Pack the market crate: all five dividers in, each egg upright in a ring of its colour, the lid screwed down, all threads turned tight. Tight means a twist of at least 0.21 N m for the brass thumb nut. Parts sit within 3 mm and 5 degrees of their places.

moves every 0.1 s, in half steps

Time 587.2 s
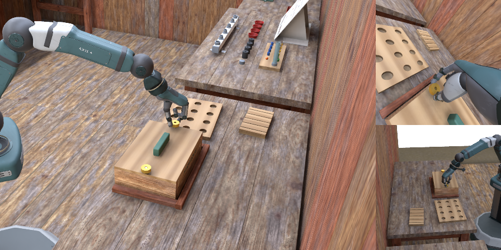C532 R499686548500600500600500505006t503531624i527560625m506544570e385612538

Rt511504498i493496497
Rt512505498i493495497
Rt512506498i493494498
Rt511508498i494492498
hold
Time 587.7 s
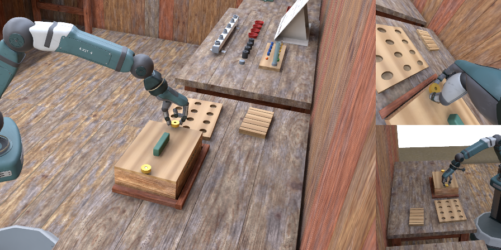C532 R500686548500600500600500505013t514527624i517565625m506544570e385612538

Rt504499500i497501500
Rt502495500i498504500
Rt501495500
Rt496496500i504502500
Rt488500500i511499500
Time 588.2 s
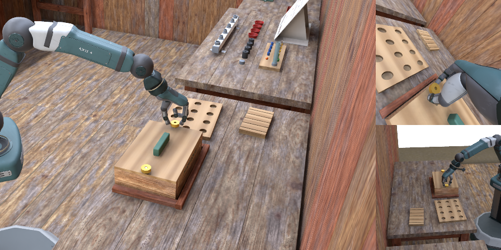C532 R499686548500600500600500505020t514522624i517569626m506544570e385612538

Rt483505500i516495500
Rt484508500i514492500
Rt493509500i507492499
Rt502510499i499491498
Rt508511499i494490497
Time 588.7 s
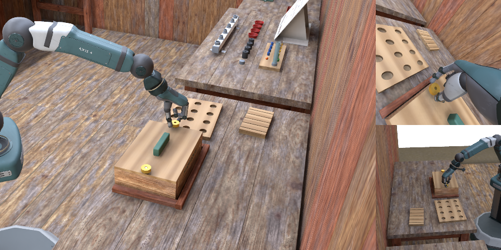C532 R499686548500600500600500505004t500532624i531559625m506544570e385612538

Rt509507500i494492498
R500500500t508505500i495494498
Ri495494498
Rt509504499i494495498
Rt511504499i493495498
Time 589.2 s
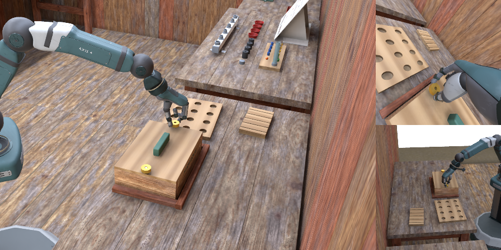C532 R499686548500600500600500505007t503531624i527561625m506544570e385612538

Rt512504498i492495497
Rt513506498i492494497
Rt512507498i493492497
Rt510509498
Rt506499500i497500500
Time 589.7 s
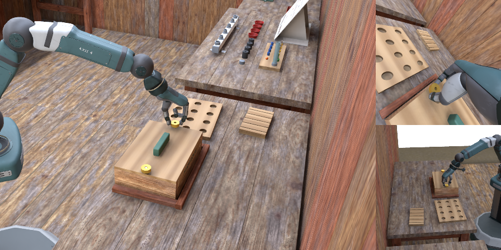C532 R500686548500600500600500505014t515526624i516566625m506544570e385612538

Rt503497500i498502500
Rt502495500i499504500
Rt498496500i501502500
Rt491499500i508500500
Rt484504500i514496500
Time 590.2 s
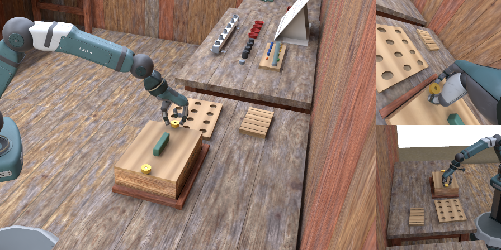C532 R499686548500600500600500505019t512522625i520569626m506544570e385612538

Rt483508499i516493499
Rt489509499i510492499
Rt498509500i502491499
Rt505510500i495490499
Rt508509500i494490498
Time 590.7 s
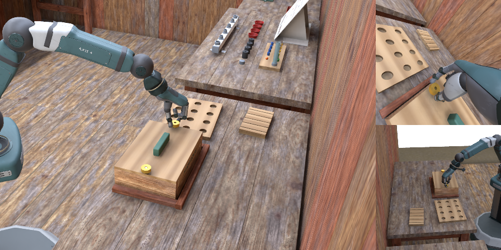C532 R499686548500600500600500505004t500533624i531558625m506544570e385612538

Rt508505500i495493498
Rt509505500i495494498
Rt510504499i494495497
Rt511505498i493495497
Rt511505498i492495497
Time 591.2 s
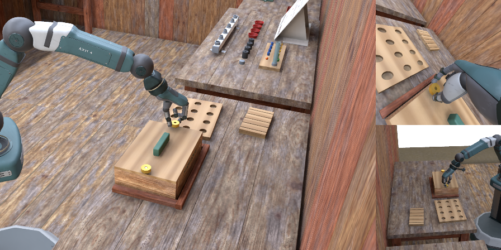C532 R499686548500600500600500505009t505529624i526562625m506544570e385612538

Rt512506498i492494497
Rt511508498i492493498
Rt510509498
hold
Rt503498500i498501500
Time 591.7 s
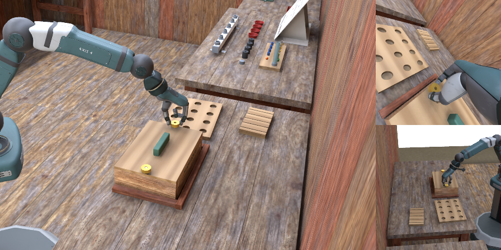C532 R499686548500600500600500505013t516526625i516565626m506544570e385612538

Rt502495500i499504500
Rt500495499i499504499
Rt494497499i505502499
Rt487502500i512498500
Rt483507500i516494500
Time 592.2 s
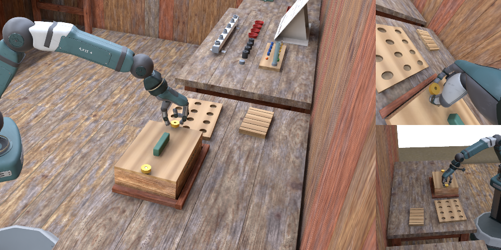C532 R499686548500600500600500505018t508523624i523568625m506544570e385612538

Rt487509500i513492500
Rt494509500i505492499
Rt503510500i498491499
Rt507510499i494490498
Rt509506500
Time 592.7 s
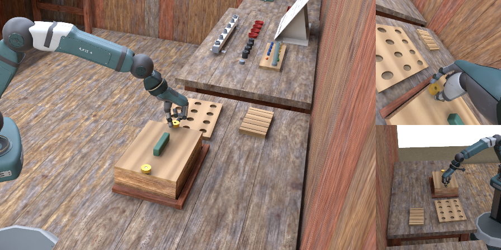C532 R499686548500600500600500505003t500533624i530558625m506544570e385612538

Ri495494498
Rt509504500i495495498
Rt510504499i494496498
R500502500t511504498i493496497
Rt512505498i492495497
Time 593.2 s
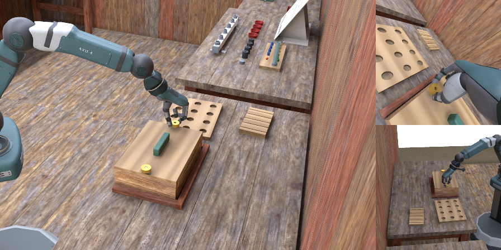C532 R500686548500600500600500505009t506529624i524562625m506544570e385612538

Rt512506498i493494498
Rt511508498i494493498
Rt509509498
Rt505499500i497501500
Rt503496500i498503500
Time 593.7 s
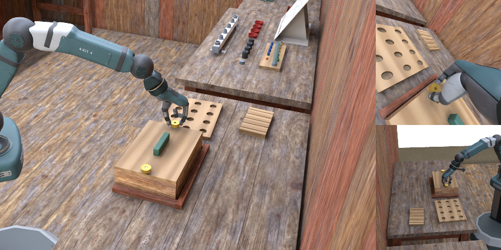C532 R500686548500600500600500505014t515526624i515566626m506544570e385612538

Rt502495500i499504500
Rt497496500i502503500
Rt490499500i510500500
Rt484504500i515496500
Rt484508499i516492499
